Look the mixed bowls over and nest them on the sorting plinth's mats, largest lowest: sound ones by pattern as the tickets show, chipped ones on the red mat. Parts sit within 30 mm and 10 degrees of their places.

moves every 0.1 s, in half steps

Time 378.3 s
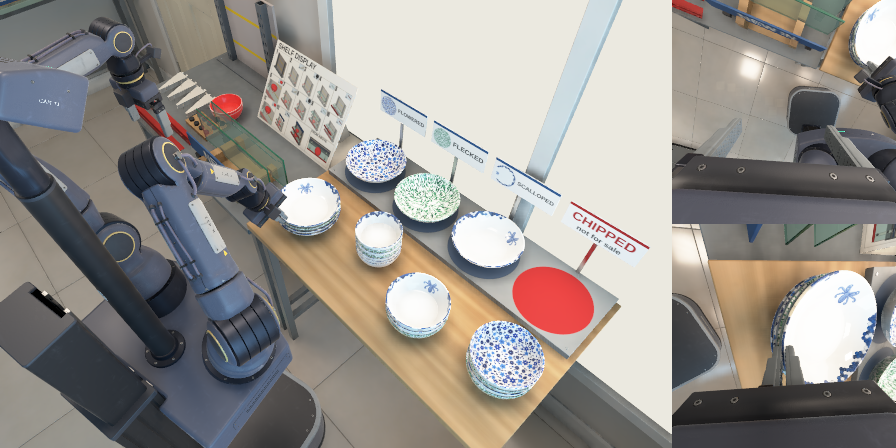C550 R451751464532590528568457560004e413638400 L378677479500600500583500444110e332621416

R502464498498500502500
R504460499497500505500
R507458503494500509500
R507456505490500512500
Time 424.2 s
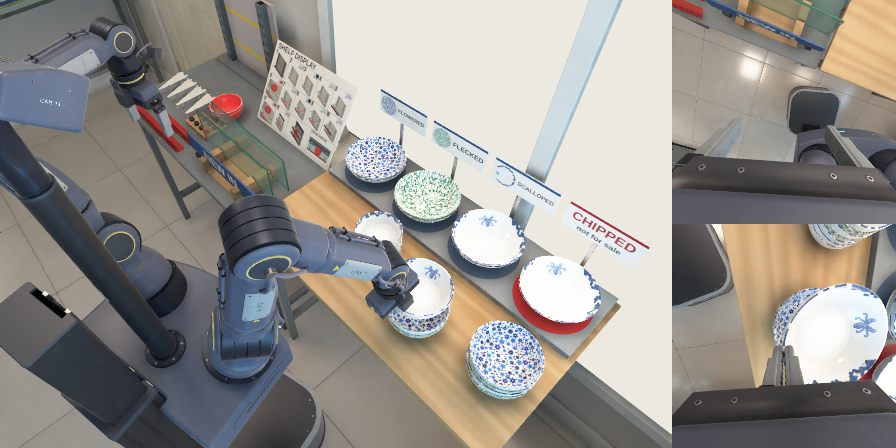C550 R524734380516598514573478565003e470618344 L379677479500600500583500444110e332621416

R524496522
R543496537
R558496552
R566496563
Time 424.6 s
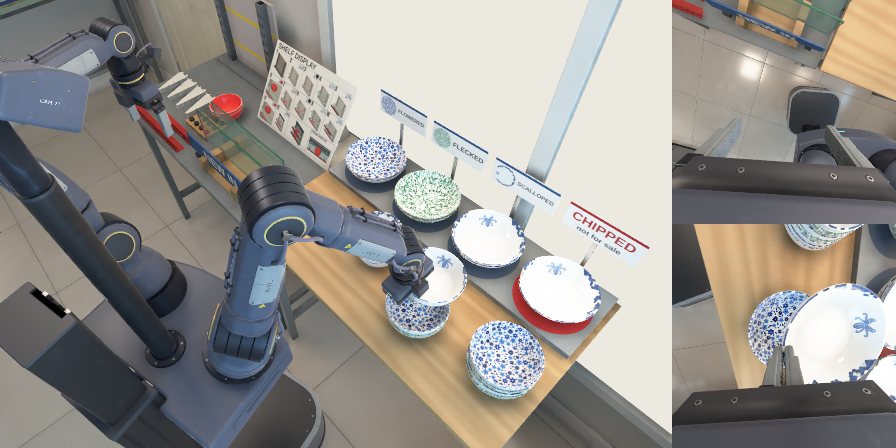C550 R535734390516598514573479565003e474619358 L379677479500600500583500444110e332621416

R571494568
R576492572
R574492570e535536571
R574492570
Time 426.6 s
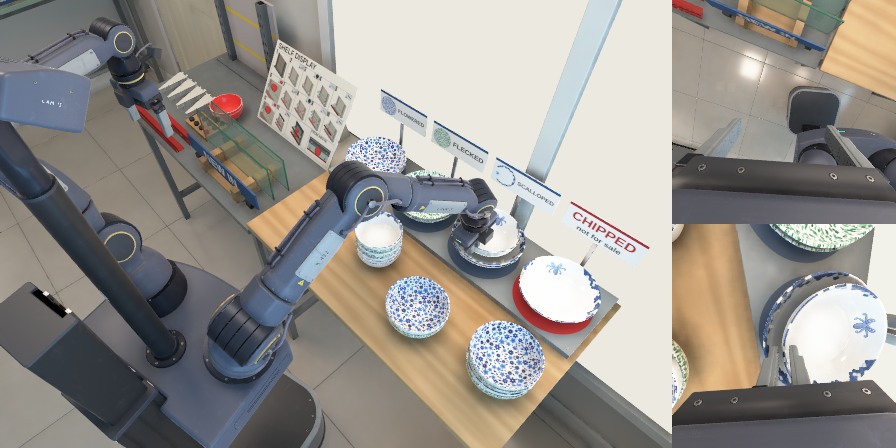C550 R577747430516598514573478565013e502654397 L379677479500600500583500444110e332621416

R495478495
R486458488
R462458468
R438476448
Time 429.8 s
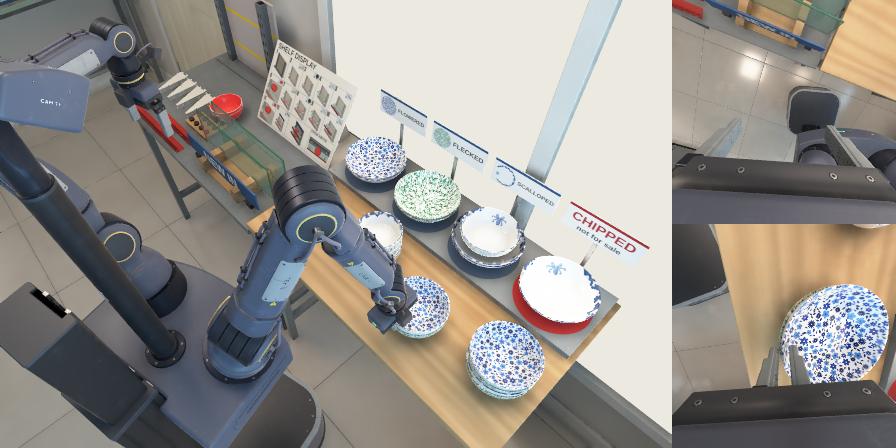C550 R524753380514598512574482565013e484624363 L379677479500600500583500444110e332621416

R500506500
hold
hold
R500498498502500500487
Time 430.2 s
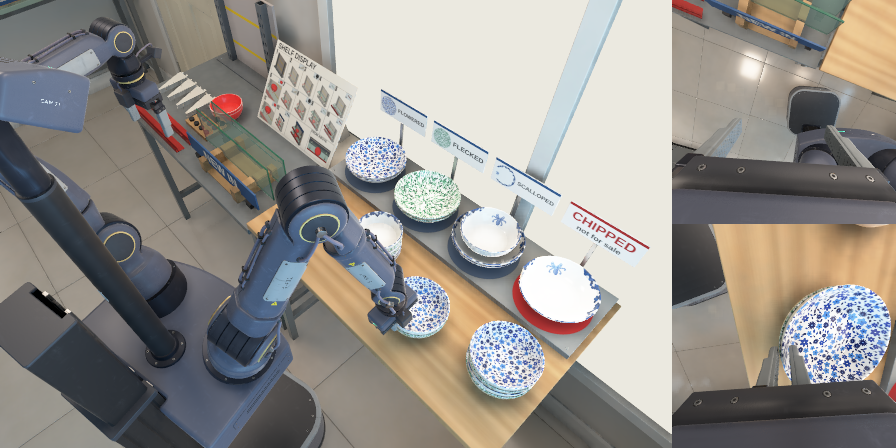C550 R525754380514598512574481565013e485625364 L379677479500600500583500444110e332621416

hold
hold
hold
R498498500
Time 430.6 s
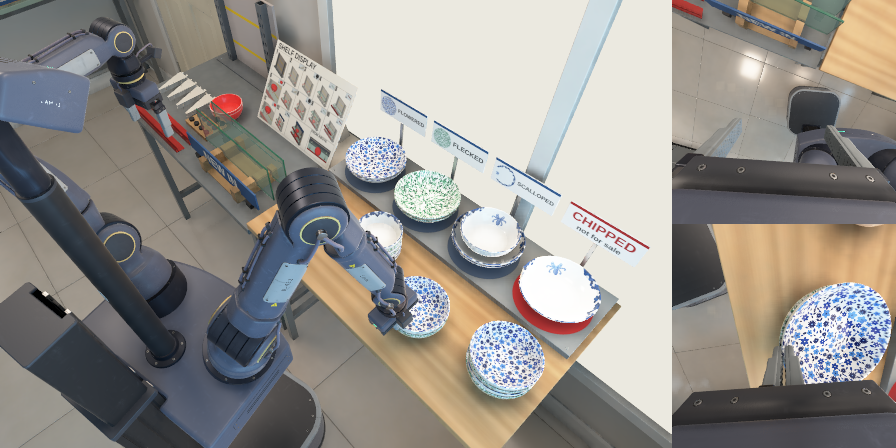C550 R525754380514598513574481565004e486625363 L379677479500600500583500444110e332621416

R498486500502500498500
R498472500503500495500
R498452500503498495500
R498438498503500495500
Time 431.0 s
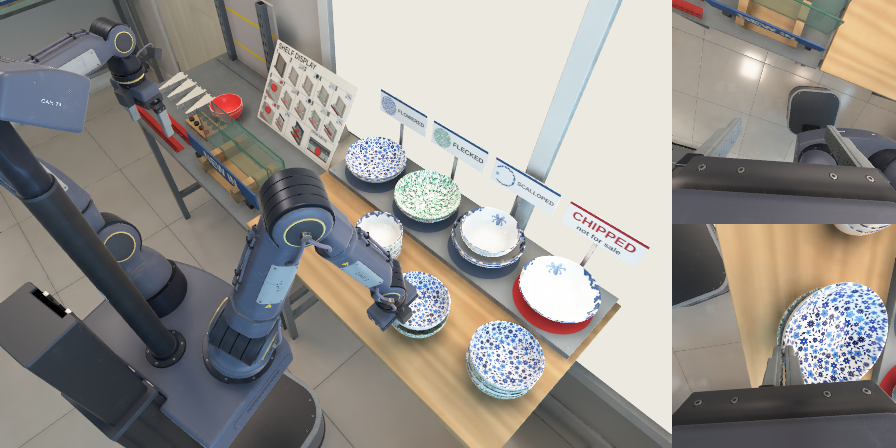C550 R524747380516598514573479565004e480622360 L379677479500600500583500444110e332621416

R500436498e446476461
R500448500e459484465
R500470500e479494475
Re494500487
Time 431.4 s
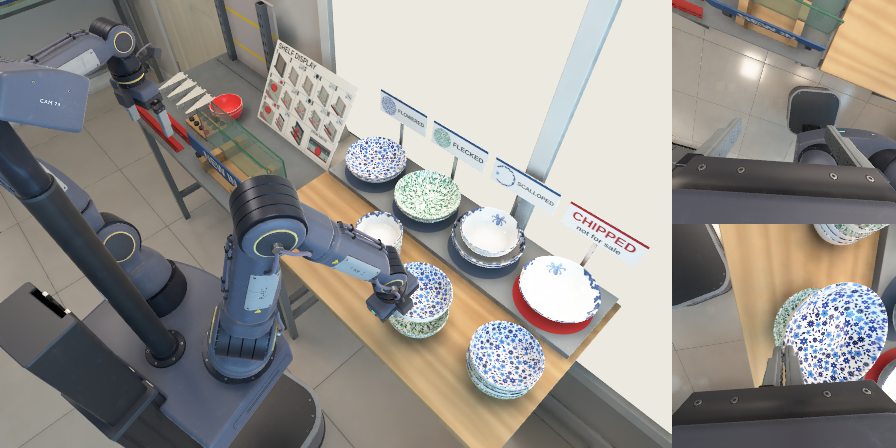C550 R524738380516598514574479564004e472618353 L379677479500600500583500444110e332621416

hold
hold
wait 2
R500498500504500497500
hold
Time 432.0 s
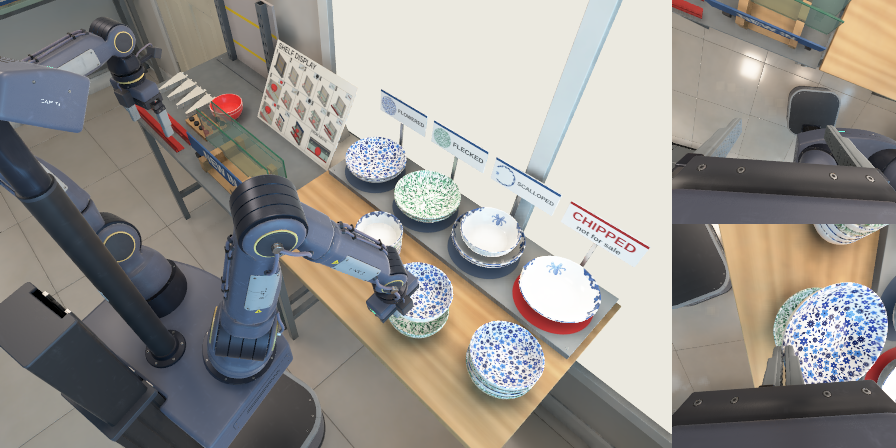C550 R525738380517598514573478564004e472618353 L379677479500600500583500444110e332621416

R500498498
hold
hold
R499476504502498498500
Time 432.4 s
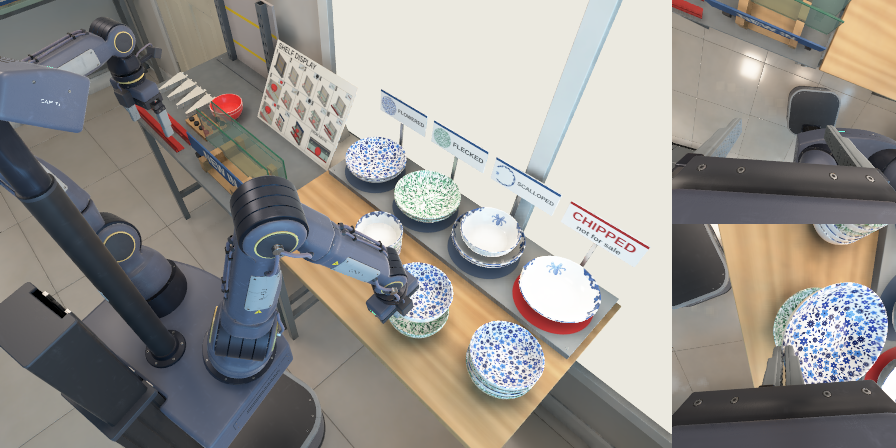C550 R524738380517598514573478564004e472618353 L379677479500600500583500444110e332621416

R498454513
R495442538502498498500
R491442565502496498500
R490454591502494498500e476496549
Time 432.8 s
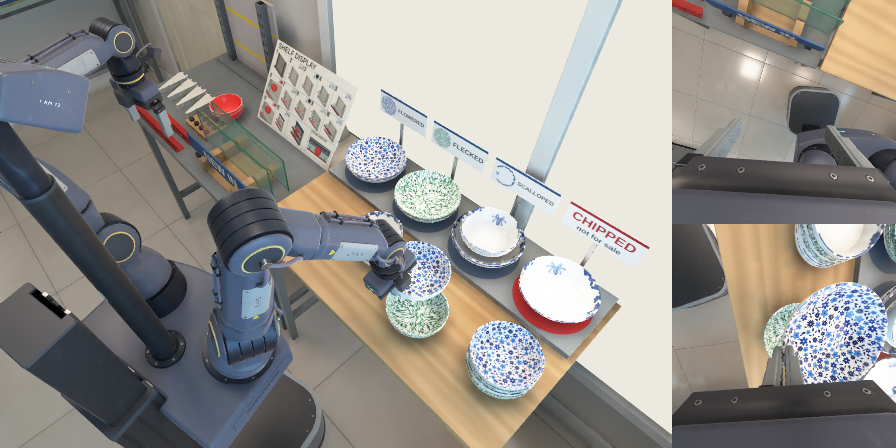C550 R523726390517597515572478566004e467617347 L379677479500600500583500444110e332621416

R488472602502492500500
R488484610502492498500
R487492608504492497500
R486498612502490500500
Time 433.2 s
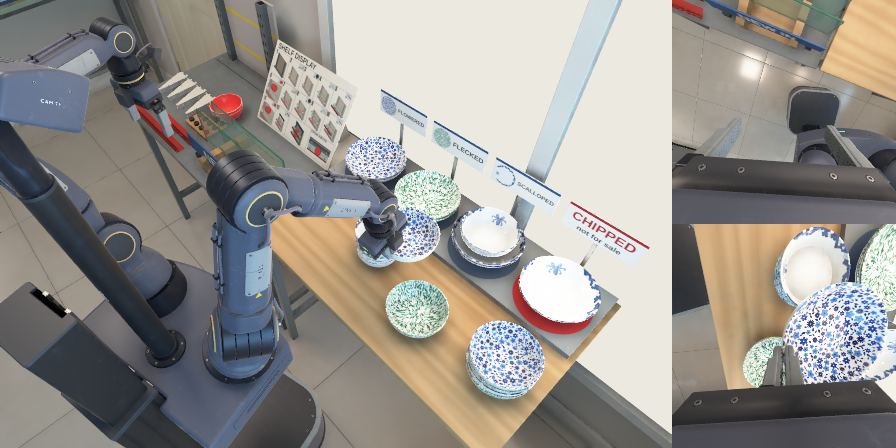C550 R520724414515598515567478571004e463617365 L379677479500600500583500444110e332621416

R487498608502490500500
R488498610504490497500
R488498610504490497500e492526579
R488498610502488498500
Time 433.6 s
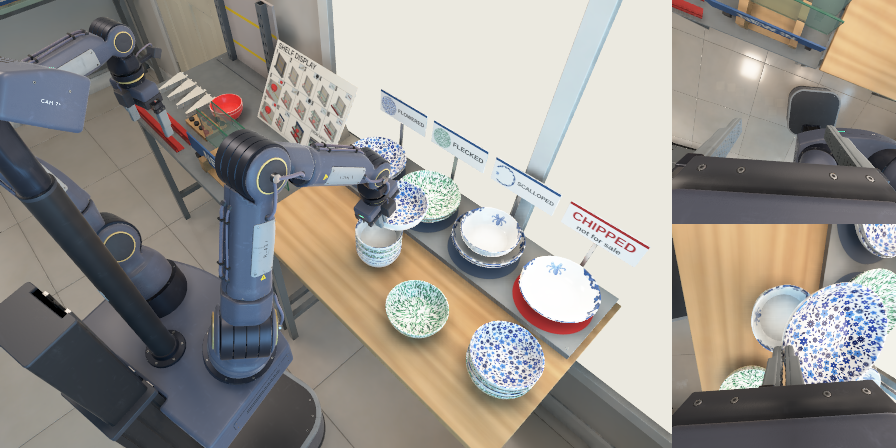C550 R518725438514598516562479576004e462622383 L379677479500600500583500444110e332621416

R489498608504488497500
R489496610504490497500
R491496605504490499500
R489498610504490499500e500546569
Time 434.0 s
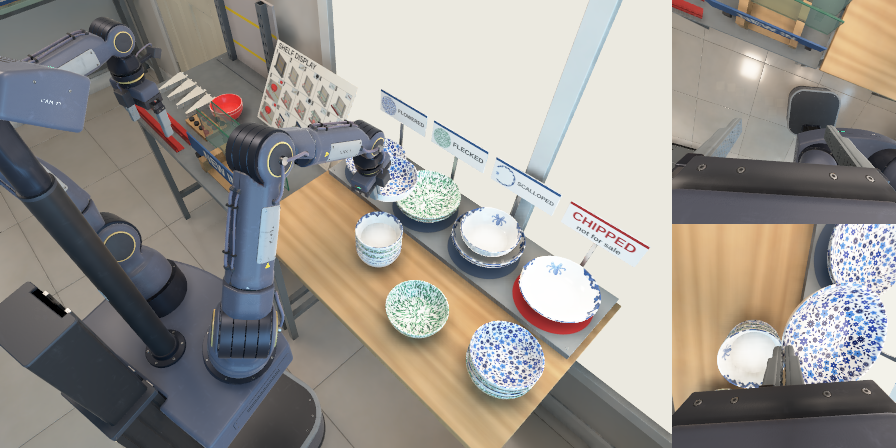C550 R515725462512598518555479581004e462630397 L378677479500600500583500444110e332621416

R489498610502490498500
R489500608502490498500
R489502608504490497500
R489510608504492499500
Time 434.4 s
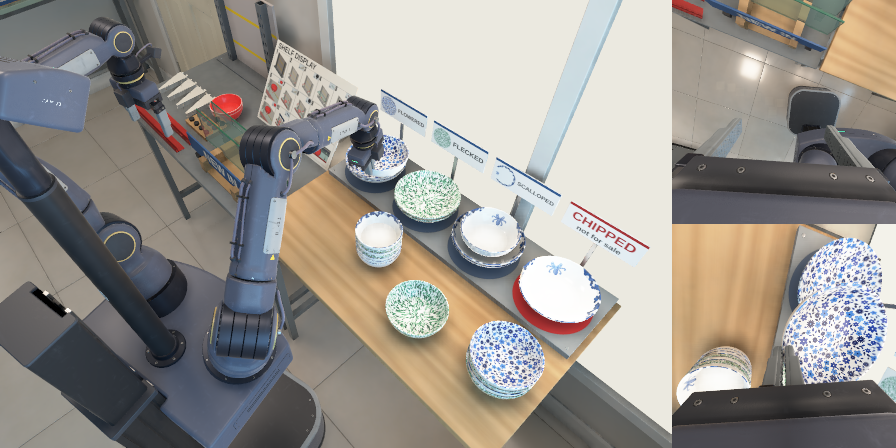C550 R513727486511598517549479585004e463642412 L378677479500600500583500444110e332621416

R490518603504492499500
R493536595
R492552581504496497500
R496562554504496497500
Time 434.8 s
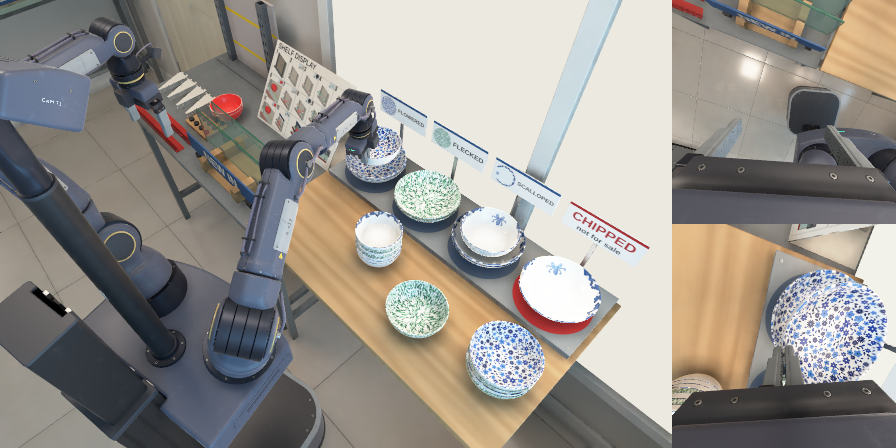C550 R510737505511598518546479586004e468662425 L378677479500600500583500444110e332621416

R499558527
R502546510
R500532502504500499500
R502514500
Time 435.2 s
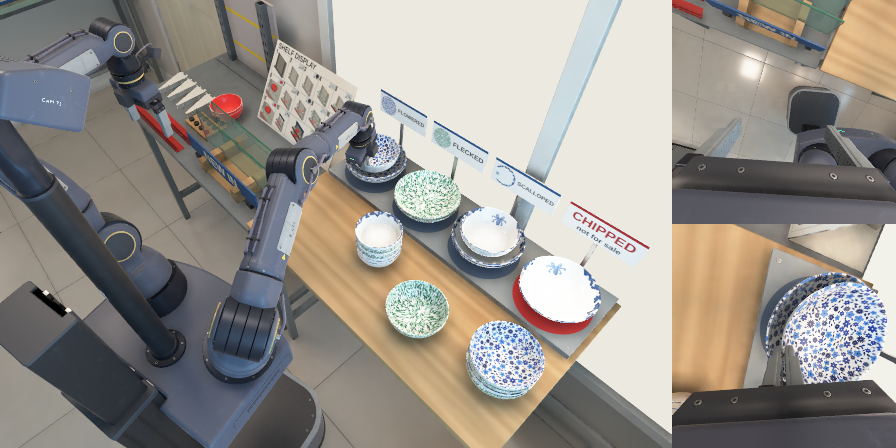C550 R511746507511598519545478587004e469670428 L378677479500600500583500444110e332621416

R502506498500500500510
R502500498500500500509
hold
R500500498502500500500
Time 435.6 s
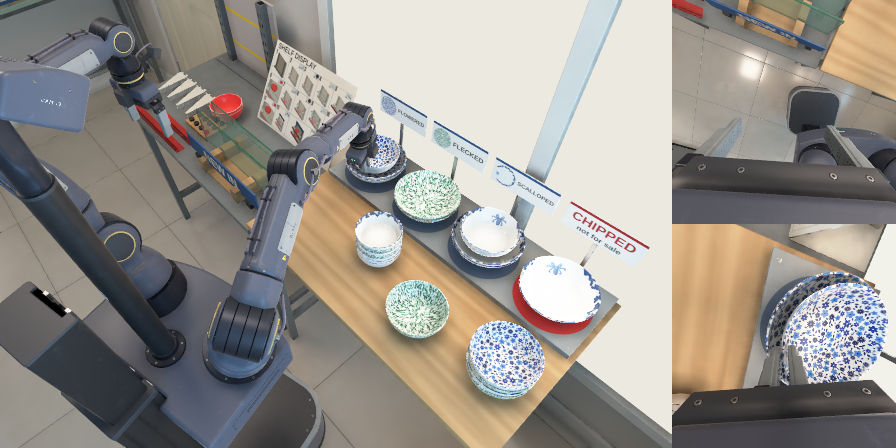C550 R511747507510598519545479587013e470671429 L378677479500600500583500444110e332621416

hold
hold
R501498496
hold
hold
